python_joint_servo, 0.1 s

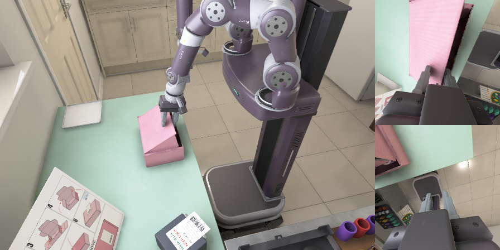R joints 7 26 9 145 59 0 -61, 287 -218 179, 1 0 -100, -10 -99 0, 28. L joints -27 16 52 89 -31 12 -30, 415 35 141, 23 1 -97, -97 -5 -23, 36. Torso joints 756. Base. Camera 469 799 833, -13 -72 -68, -98 20 -3
right.servo_j([0.129, 0.448, 0.154, 2.527, 1.033, 0.004, -1.061])
right.gripper.move(0.028)
left.servo_j([-0.473, 0.286, 0.916, 1.552, -0.546, 0.215, -0.525])
left.gripper.move(0.036)
torso.move(0.756)
base.move(0.000, 0.000, 0.000)

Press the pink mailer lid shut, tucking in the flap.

right.servo_j([0.129, 0.472, 0.096, 2.560, 1.031, 0.004, -1.060])
left.servo_j([-0.527, 0.050, 1.346, 1.329, -0.981, 0.219, -0.051])
left.gripper.move(0.035)
torso.move(0.754)
